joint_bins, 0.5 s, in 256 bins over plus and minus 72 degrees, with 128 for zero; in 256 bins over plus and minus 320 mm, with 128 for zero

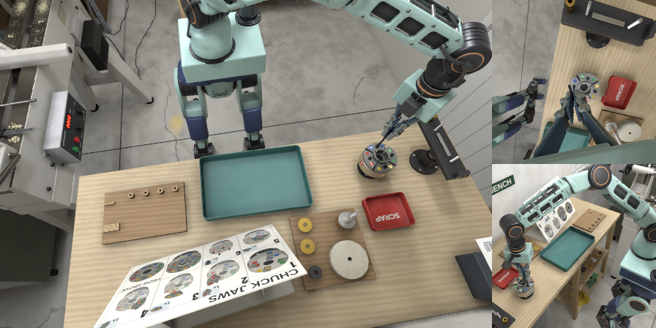R joints -26 48 40 73 -32 69 -52, 427 447 171, 1 -1 -100, 87 49 0, 4. Torso joints 415. Base. Camera 740 9 809, -41 5 -91, 16 99 -2

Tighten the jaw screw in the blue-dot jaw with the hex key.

115 122 105 128 147 124 224 0 128 128 128 128
